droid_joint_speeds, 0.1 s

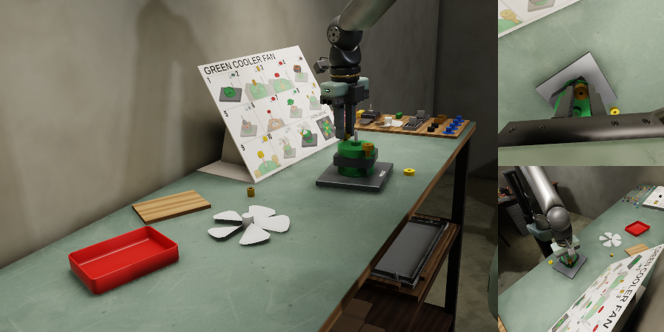R joints 27 25 7 106 -4 49 3, 500 -178 97, 0 0 -100, -36 -93 0, 22. Torso joints 508. Base. Camera 79 847 404, 53 -78 -33, -84 -54 -7

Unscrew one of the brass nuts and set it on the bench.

[0.34, 0.03, 0.42, 0.01, -0.23, 0.01, -1.83, 1.00, 0.000, 0.000, 0.000, 0.00]
